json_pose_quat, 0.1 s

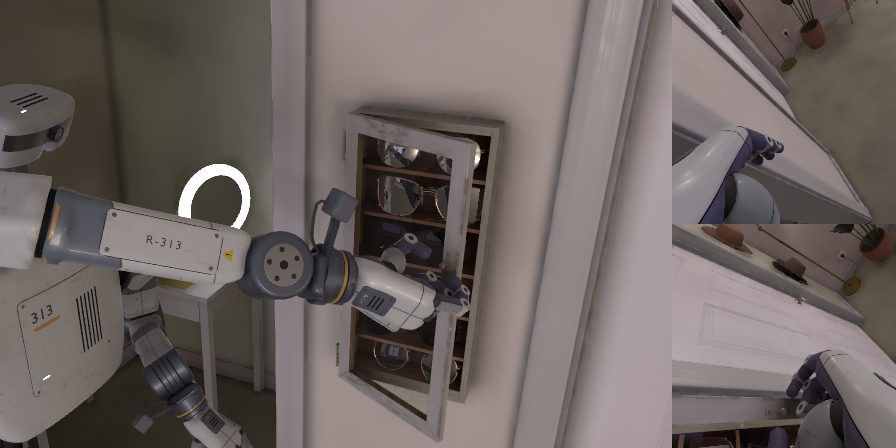R 662 80 1540, 27 96 0, 83 -23 -50, 20, tips 17 23 107, 17 72 108, 7 43 73, -10 41 64, -22 40 57. L 273 152 983, 0 0 -100, -100 0 0, 96, tips 15 12 123, 21 -106 124, 4 -106 125, -13 -107 122, -28 -104 102. Camera 790 -596 1867, -34 86 -38, 93 38 3
{"right": {"position": [0.662, 0.080, 1.540], "rotation": [0.559, -0.654, -0.268, -0.433], "gripper": 0.020, "thumb": [0.017, 0.023, 0.107], "index": [0.017, 0.072, 0.108], "middle": [0.007, 0.043, 0.073], "ring": [-0.010, 0.041, 0.064], "little": [-0.022, 0.040, 0.057]}, "left": {"position": [0.273, 0.152, 0.983], "rotation": [0.000, -0.707, 0.707, 0.000], "gripper": 0.096, "thumb": [0.015, 0.012, 0.123], "index": [0.021, -0.106, 0.124], "middle": [0.004, -0.106, 0.125], "ring": [-0.013, -0.107, 0.122], "little": [-0.028, -0.104, 0.102]}}

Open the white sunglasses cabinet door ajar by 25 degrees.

{"right": {"position": [0.662, 0.078, 1.540], "index": [0.017, 0.071, 0.107], "middle": [0.007, 0.044, 0.073], "ring": [-0.010, 0.041, 0.066], "little": [-0.021, 0.040, 0.059]}, "left": {"position": [0.273, 0.152, 0.984]}}
